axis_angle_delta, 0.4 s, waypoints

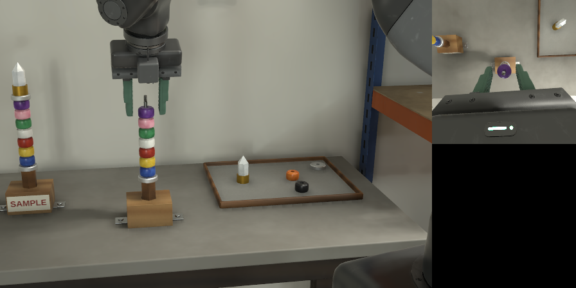R 641 198 213, 36 -7 -93, -19 -98 0, 45. Camera -311 465 465, 88 -37 -31, -38 -92 0

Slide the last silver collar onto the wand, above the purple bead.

position: -3.5 -2.2 1.7; rotation: -0.02 0.00 -1.00 4.9
